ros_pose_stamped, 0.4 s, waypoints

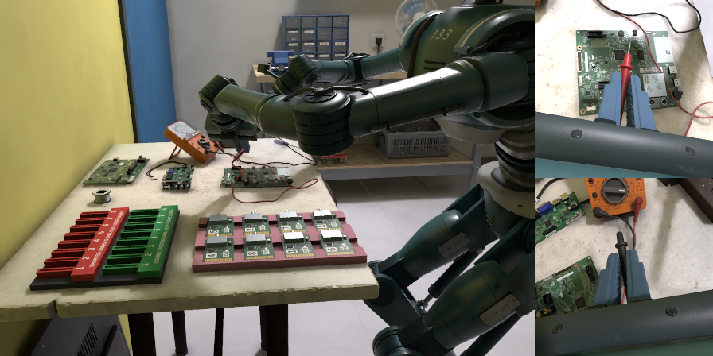R 519 -259 827, 69 -12 -72, -18 -98 -1, 8. L 520 -75 817, -12 -70 -71, -98 18 0, 8. Base. Camera 378 985 1116, 7 -94 -33, -100 -7 -2
right_pose: {position: {x: 0.5192, y: -0.2590, z: 0.8274}, orientation: {x: 0.923, y: -0.087, z: 0.374, w: 0.029}}
right_gripper: {position: 0.0079}
left_pose: {position: {x: 0.5196, y: -0.0750, z: 0.8174}, orientation: {x: 0.592, y: -0.710, z: 0.246, w: 0.292}}
left_gripper: {position: 0.0079}
base: {forward: 0.0000, left: 0.0000, turn_left: 0.000}

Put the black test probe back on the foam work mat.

right_pose: {position: {x: 0.5292, y: -0.2463, z: 0.7693}, orientation: {x: 0.923, y: -0.088, z: 0.375, w: 0.025}}
right_gripper: {position: 0.0000}
left_pose: {position: {x: 0.5349, y: -0.0041, z: 0.7734}, orientation: {x: 0.593, y: -0.709, z: 0.246, w: 0.292}}
left_gripper: {position: 0.0002}
base: {forward: 0.0001, left: -0.0001, turn_left: 0.000}
